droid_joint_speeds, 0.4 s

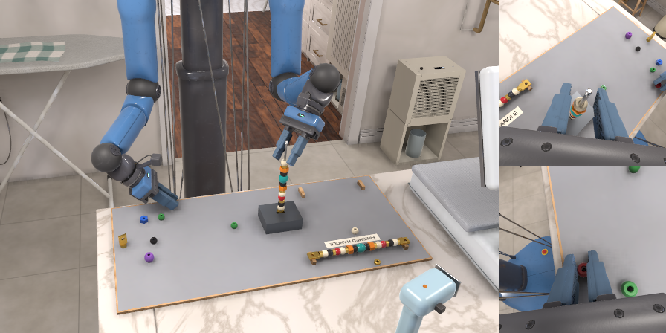R joints 23 -7 97 44 -103 77, 382 -178 27, 6 70 -71, 100 -9 0, 17. L joints 0 3 123 34 -94 140, 509 93 220, 43 -56 -71, -79 -61 0, 32. Torso joints 801. Base. Camera 1511 -282 921, -79 23 -57, 25 97 3

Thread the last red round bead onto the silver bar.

[-0.15, -0.03, 0.33, -0.06, -0.08, 0.36, 0.87, 0.00, -0.01, 0.00, 0.00, 0.00, -0.01, 0.66, 0.000, 0.000, 0.000, 0.000]
